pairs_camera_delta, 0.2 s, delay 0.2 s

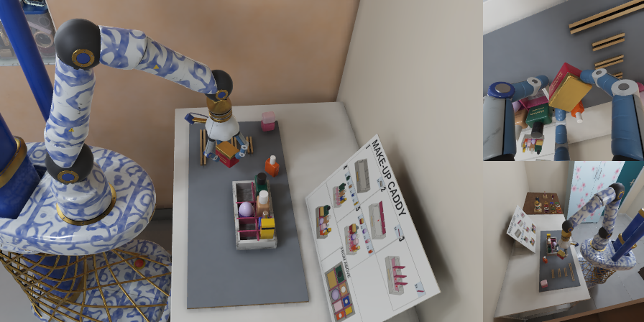R -47 -28 1254, 4 61 79, 69 -59 42, 58, tips 0 -33 145, 36 15 146, -36 15 146. Base. Camera 1049, 2 -65 -76

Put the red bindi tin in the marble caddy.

position x=+26 y=+26 z=-61 rotation rx=-0.4 ry=+21.9 rz=+25.1 grip=-16 thumb thumb_x=+0 thumb_y=+3 thumb_z=-1 index index_x=-15 index_y=-3 index_z=-3 middle middle_x=+15 middle_y=-2 middle_z=-3 | base forward=+0 left=+0 turn_left=+0.0
